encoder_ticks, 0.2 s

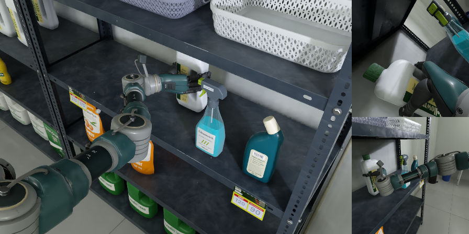R joints 72 -7 -91 39 -12 -80 -166, 812 19 169, 100 7 -2, 7 -100 -3, 96, tips 10 -15 120, 19 112 120, 3 111 123, -13 112 119, -28 111 98. Torso joints 683. Camera 14 -546 806, 58 47 -66, 63 -78 0
2872,1973,1007,2496,1908,1135,154,96,10,-15,120,19,112,120,3,111,123,-13,112,119,-28,111,98,683

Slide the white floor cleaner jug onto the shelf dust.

2867,2067,1006,2733,1900,1016,133,96,16,17,124,20,94,125,4,97,124,-13,107,121,-28,109,99,683
